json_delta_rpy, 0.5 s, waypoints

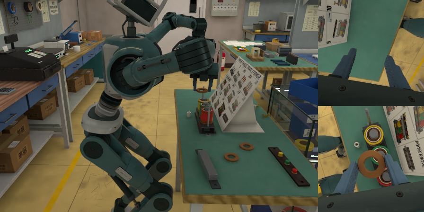R 332 -69 169, 5 43 -90, 99 -11 0, 51. L 335 189 198, 0 0 -100, -100 1 0, 55. Base. Camera 158 -1161 525, -1 93 -37, 100 1 0

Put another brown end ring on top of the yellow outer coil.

{"right": {"position": {"x": -31.5, "y": 25.8, "z": 10.1}, "rotation": {"roll": -0.5, "pitch": 0.4, "yaw": 5.3}, "grip": 0.42}, "left": {"position": {"x": -1.2, "y": 13.8, "z": 0.2}, "rotation": {"roll": 0.4, "pitch": 0.1, "yaw": 0.0}}}
